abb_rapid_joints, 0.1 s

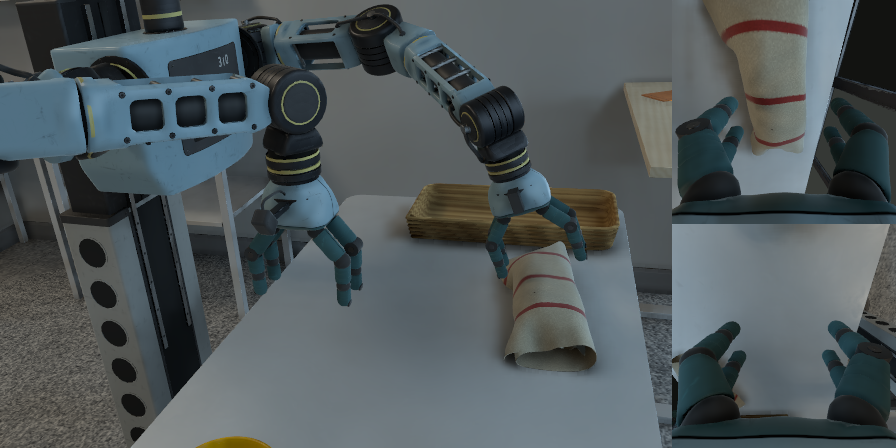R joints 127 71 -125 126 -80 84 52, 382 -269 176, 0 0 -100, -100 1 0, 91, tips 19 -53 131, 19 54 131, -19 54 131, -19 -54 131. L joints 97 -3 -118 51 -83 62 59, 630 1 101, 32 3 -95, 94 6 33, 96, tips 18 57 132, 19 -56 131, -19 -56 131, -19 56 131. Torso joints 632. Base. Camera 670 -853 530, -35 85 -40, 93 35 -9
T_ROB_R: MoveAbsJ [127.1,71.0,-124.6,126.5,-80.3,84.0,52.3], vmax, fine, tool0;
T_ROB_R: g_MoveTo 91.3;
T_ROB_R: Set_thumb [18.6,-53.5,131.3];
T_ROB_R: Set_index [18.6,54.0,131.2];
T_ROB_R: Set_middle [-18.6,53.6,131.3];
T_ROB_R: Set_ring [-18.6,-53.7,131.2];
T_ROB_L: MoveAbsJ [96.8,-2.5,-118.3,51.3,-83.1,62.0,58.8], vmax, fine, tool0;
T_ROB_L: g_MoveTo 96.4;
T_ROB_L: Set_thumb [18.2,56.7,131.6];
T_ROB_L: Set_index [18.6,-55.9,131.2];
T_ROB_L: Set_middle [-18.6,-56.1,130.8];
T_ROB_L: Set_ring [-18.6,55.9,131.3];
Set_torso [632.4];
Set_base [0.0,0.0,0.0];

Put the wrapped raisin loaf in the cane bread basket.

T_ROB_R: g_MoveTo 91.5;
T_ROB_R: Set_thumb [18.6,-53.7,131.2];
T_ROB_R: Set_index [18.6,54.5,130.9];
T_ROB_R: Set_middle [-18.6,54.0,131.2];
T_ROB_R: Set_ring [-18.6,-54.1,131.1];
T_ROB_L: MoveAbsJ [91.2,-5.5,-117.4,40.7,-80.9,62.8,53.0], vmax, fine, tool0;
T_ROB_L: g_MoveTo 104.0;
T_ROB_L: Set_thumb [18.2,60.2,131.5];
T_ROB_L: Set_index [18.6,-60.0,131.1];
T_ROB_L: Set_middle [-18.6,-59.7,130.8];
T_ROB_L: Set_ring [-18.6,60.0,131.3];
Set_base [0.1,-0.1,0.0];
